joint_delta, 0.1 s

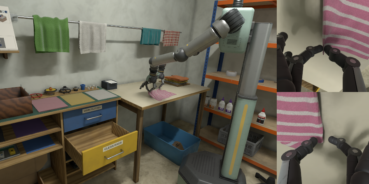R joints 47 19 -39 36 -60 -42 77, 643 -264 804, 9 5 -99, 99 -8 9, 22, tips 0 -21 145, 23 101 130, 0 19 147, -23 101 131. L joints 48 -1 -48 40 -52 -48 85, 639 -6 827, 18 -13 -98, -98 5 -19, 0, tips 0 11 144, 23 -78 145, 0 -7 145, -23 -78 145. Torso joints 885. Base. Camera 84 1497 1286, 39 -88 -29, -91 -42 6

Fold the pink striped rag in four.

R520492515479466481523499t500500500i500502498m500500500r500502498 L500500500500500500500499t500492497i500499500m500512495r500500500 B500500500
